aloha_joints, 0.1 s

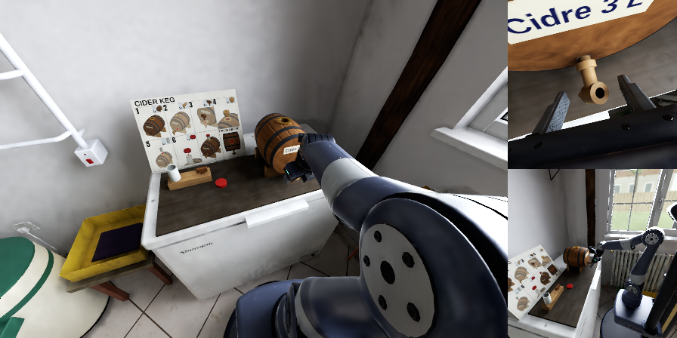R joints 14 0 107 2 46 -26, 436 -90 68, 46 -9 -88, 15 -97 18, 72. Torso joints 322. Base. Head -10 42. Camera 22 140 505, 73 -12 -67, -17 -99 0
[0.249, 0.000, 1.862, 0.033, 0.795, -0.458, 0.66, 0.322, 0.000, 0.000, 0.000, -0.167, 0.731]

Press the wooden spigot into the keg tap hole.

[0.401, 0.054, 1.811, 0.372, 0.924, -0.716, 0.66, 0.322, 0.000, 0.000, 0.000, -0.166, 0.730]
